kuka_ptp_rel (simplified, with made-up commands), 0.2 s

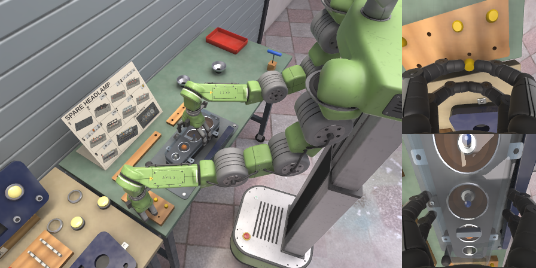R joints -27 -1 58 42 137 123 -1, 494 16 80, 0 0 -100, -97 26 0, 114, tips 18 -65 147, 18 65 147, -18 65 147, -18 -65 147. L joints 23 16 42 33 36 -111 -16, 557 397 47, 0 -1 -100, -88 48 0, 10, tips 19 13 131, 18 -13 130, -18 -6 130, -18 5 130. Torso joints 811. Base. Camera 213 749 1094, 20 -58 -79, -94 -33 0

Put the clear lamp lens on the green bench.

R: PTP_REL {A1 0.00, A2 0.05, A3 -0.04, A4 -0.03, A5 0.00, A6 -0.01, A7 0.01}
R: GRIP(111.8)
R: SET_thumb({thumb_x 0.0, thumb_y 3.0, thumb_z 0.0})
R: SET_index({index_x 0.0, index_y -2.7, index_z 0.0})
R: SET_middle({middle_x 0.0, middle_y -2.7, middle_z 0.0})
R: SET_ring({ring_x 0.0, ring_y 2.7, ring_z 0.1})
L: PTP_REL {A1 -0.02, A2 0.00, A3 -0.15, A4 0.01, A5 -0.09, A6 0.19, A7 -0.07}
L: GRIP(0.0)
L: SET_index({index_x 0.0, index_y -0.5, index_z 1.0})
